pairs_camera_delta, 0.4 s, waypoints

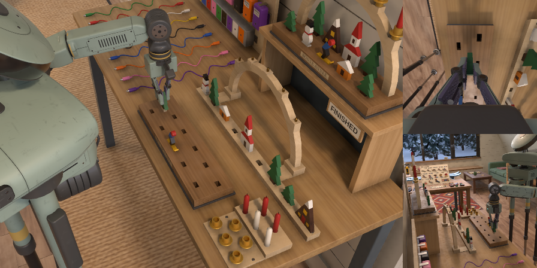R -118 -119 1418, 0 72 69, 90 -29 31, 11. Base. Camera 1004, 1 -72 -69

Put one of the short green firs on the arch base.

position x=-42 y=-1 z=+20 rotation rx=+0.0 ry=-0.2 rz=+0.2 grip=-11 | base forward=+0 left=+0 turn_left=+0.0
